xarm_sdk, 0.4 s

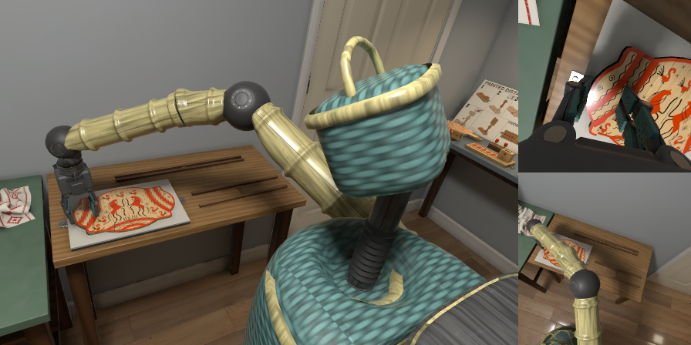R 758 327 816, 0 -4 -100, 10 -99 4, 51. Base. Camera -160 361 1516, 70 -49 -53, -51 -85 12
arm.set_servo_cartesian([758.3, 326.5, 815.8, 177.7, 0.1, 5.5])
arm.set_gripper_position(386)
base.move(0.0, 0.0, 0.0)

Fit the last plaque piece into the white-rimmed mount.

arm.set_servo_cartesian([758.1, 328.0, 814.7, 175.8, 0.1, 5.6])
arm.set_gripper_position(502)
base.move(0.1, 0.0, 0.0)
